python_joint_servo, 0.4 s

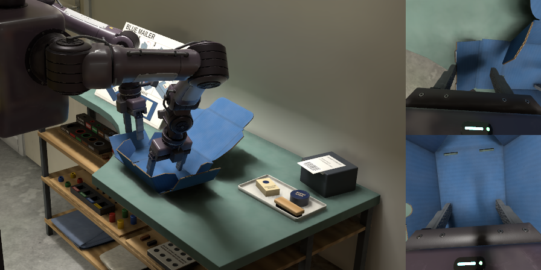R joints 88 25 -124 92 -34 4 74, 476 -23 17, 5 37 -93, 99 -14 0, 89. L joints 87 38 -109 89 -65 -1 133, 512 179 58, 4 -7 -100, -14 -99 7, 69. Torso joints 781. Base. Camera -607 -1423 901, 60 69 -40, 76 -65 3
right.servo_j([1.543, 0.444, -2.159, 1.605, -0.598, 0.062, 1.295])
right.gripper.move(0.089)
left.servo_j([1.523, 0.664, -1.902, 1.550, -1.127, -0.019, 2.319])
left.gripper.move(0.069)
torso.move(0.781)
base.move(0.000, 0.000, 0.000)

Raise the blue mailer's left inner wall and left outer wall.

right.servo_j([1.521, 0.431, -2.165, 1.583, -0.584, 0.056, 1.289])
left.servo_j([1.543, 0.671, -1.910, 1.559, -1.118, 0.010, 2.319])
left.gripper.move(0.068)
torso.move(0.782)
